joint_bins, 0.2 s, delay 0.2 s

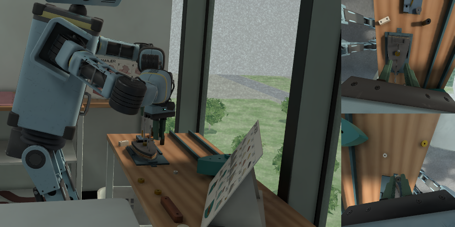R joints 75 52 -75 125 71 -93 -53, 360 -219 939, 1 0 -100, -84 -54 -1, 16. L joints 93 14 -91 112 81 -91 8, 333 -6 979, 0 0 -100, 100 -1 0, 32. Torso joints 497. Base. Camera 160 -1873 1394, 14 97 -21, 99 -13 6

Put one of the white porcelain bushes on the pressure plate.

133 101 129 124 133 116 159 23 127 151 127 140 126 131 91 74 128 128 128 128
